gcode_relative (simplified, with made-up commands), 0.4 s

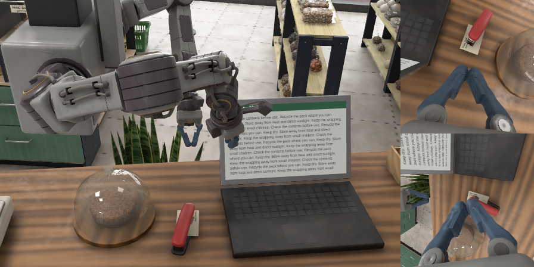R 375 -67 319, 13 39 -91, 47 -83 -29, 0. L 264 137 166, 12 -74 -67, -99 -16 1, 0. Base. Camera 359 -947 922, -5 83 -55, 100 6 0

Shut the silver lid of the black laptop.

T1 G91 G1 X5.3 Y25.0 Z-88.3 A8.5 B-3.3 C-8.1 S0.0
T2 G91 G1 X38.9 Y75.9 Z21.6 A-0.9 B0.5 C7.0 S0.0
